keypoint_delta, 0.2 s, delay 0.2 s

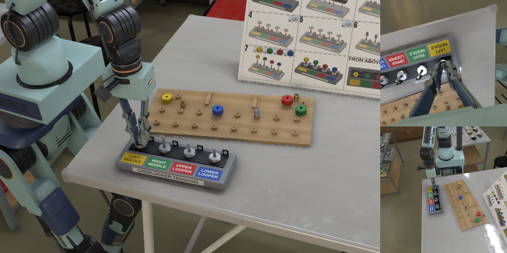R -181 808 974, 0 100 0, -94 0 35, 13. Base. Camera 870, -5 63 77, 100 8 0

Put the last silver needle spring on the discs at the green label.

R501499500507500497490500503
